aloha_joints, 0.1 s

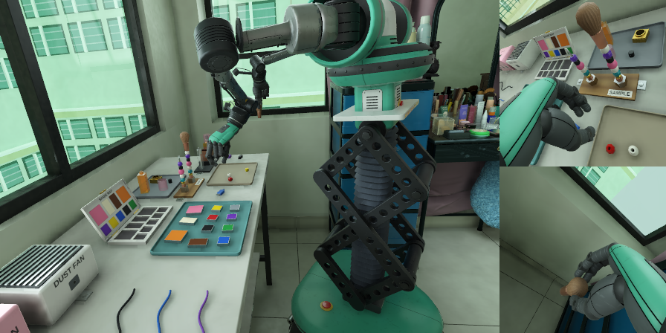R joints 95 35 -105 86 57 -92 114, 577 -223 207, 0 -2 -100, 50 -86 2, 26, tips 15 25 125, 24 66 125, 7 66 125, -10 43 56, -22 42 51. L joints 92 47 -123 113 -134 90 -30, 433 258 92, 10 1 -99, -35 -94 -4, 22, tips 15 -28 125, 23 -65 126, 7 -66 125, -10 -40 66, -21 -40 59. Torso joints 305. Base. Camera -242 971 414, 57 -75 -34, -81 -58 -8
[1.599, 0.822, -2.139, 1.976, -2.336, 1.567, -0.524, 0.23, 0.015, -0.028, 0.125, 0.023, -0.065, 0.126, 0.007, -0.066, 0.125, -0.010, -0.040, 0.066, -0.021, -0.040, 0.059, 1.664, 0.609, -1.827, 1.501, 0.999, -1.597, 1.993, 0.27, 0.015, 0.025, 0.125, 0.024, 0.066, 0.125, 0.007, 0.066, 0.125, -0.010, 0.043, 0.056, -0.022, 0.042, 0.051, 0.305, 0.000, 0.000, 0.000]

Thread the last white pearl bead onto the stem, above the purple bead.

[1.537, 0.636, -2.116, 1.858, -2.288, 1.580, -0.450, 0.23, 0.015, -0.029, 0.125, 0.023, -0.065, 0.126, 0.007, -0.066, 0.125, -0.010, -0.040, 0.066, -0.021, -0.039, 0.059, 1.675, 0.614, -1.823, 1.509, 1.003, -1.605, 1.990, 0.12, 0.015, 0.036, 0.122, 0.023, 0.062, 0.124, 0.006, 0.061, 0.123, -0.010, 0.043, 0.055, -0.021, 0.042, 0.051, 0.301, 0.000, 0.000, 0.000]
